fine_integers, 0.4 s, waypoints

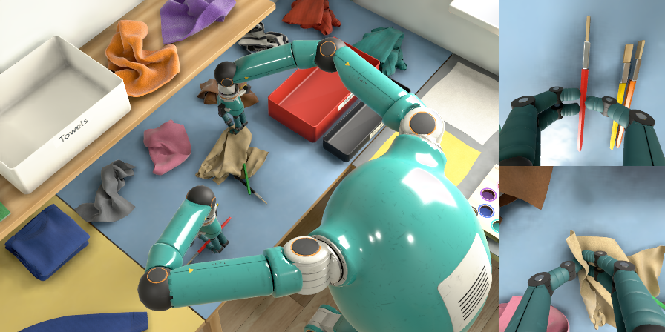R 632 -111 32, -3 1 -100, -100 1 3, 0, tips 0 -5 143, 12 6 145, -12 6 145. L 422 231 12, 1 -1 -100, 100 4 1, 5, tips 0 13 129, 12 -10 130, -12 -10 130. Base. Camera -264 768 1614, 39 -41 -82, -76 -65 -4
63222,-11073,3159,22005,-22235,-417,0,0,-503,14315,1151,648,14495,-1151,643,14503,42247,23057,1159,21747,22535,-2,543,0,1281,12943,1151,-975,13029,-1152,-970,13026,0,0,0

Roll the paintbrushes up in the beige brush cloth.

63163,-11046,3193,21848,-22277,-512,0,0,394,13845,1152,-117,14114,-1151,-259,14095,42273,23035,861,21557,22726,29,0,0,1020,12794,1152,-867,12993,-1151,-742,12958,0,42,1
